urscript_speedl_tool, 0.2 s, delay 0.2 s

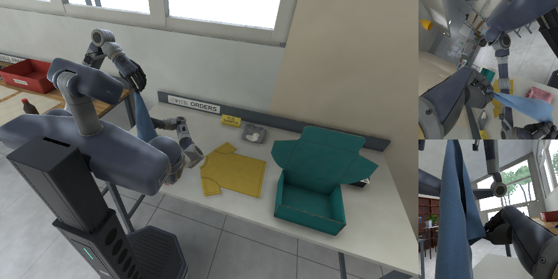R -335 731 870, -61 27 -74, -65 -71 27, 0, tips 15 39 126, 22 52 126, 4 48 126, -13 48 122, -28 50 110. L -292 457 826, 33 94 0, -61 21 76, 0, tips 15 -41 122, 21 -55 124, 4 -55 125, -12 -51 122, -27 -54 110. Base. Camera 923, 2 66 75, 100 -4 0

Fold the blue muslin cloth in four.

speedl(in_tool([0.000, 0.000, 0.000, 0.00, 0.00, 0.00]), a=5) # right
rq_move(255) # right
set_thumb([0.003, 0.021, -0.005]) # right
set_index([-0.001, -0.011, -0.003]) # right
set_middle([0.000, 0.000, 0.000]) # right
set_ring([0.000, 0.000, 0.000]) # right
set_little([0.000, 0.000, 0.000]) # right
speedl(in_tool([0.000, 0.000, 0.000, 0.00, 0.00, 0.00]), a=5) # left
rq_move(255) # left
set_thumb([0.000, 0.000, 0.000]) # left
set_index([0.000, 0.000, 0.000]) # left
set_middle([0.000, 0.000, 0.000]) # left
set_ring([0.000, 0.000, 0.000]) # left
set_little([0.000, 0.000, 0.000]) # left
set_base([0.000, 0.000, 0.00])
